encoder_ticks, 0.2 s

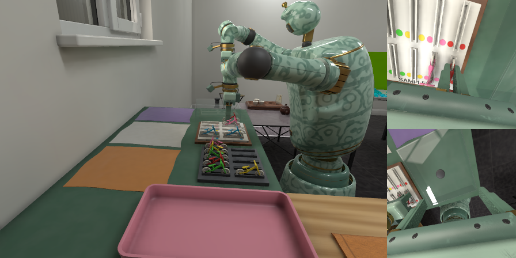R joints 139 25 -98 101 -98 110 -141, 494 -75 198, 0 0 -100, 0 -100 0, 110. L joints 121 37 -103 121 124 -95 115, 466 128 44, 1 -1 -100, 7 -100 1, 8. Torso joints 151. Base. Camera 441 1092 346, 17 -92 -35, -98 -18 1
3628,2328,936,3194,938,3298,442,110,3428,2471,874,3423,3459,963,3359,8,151,0,0,2048

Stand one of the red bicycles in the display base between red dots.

3628,2327,936,3194,938,3298,442,110,3421,2472,872,3424,3449,966,3359,7,151,0,0,2048
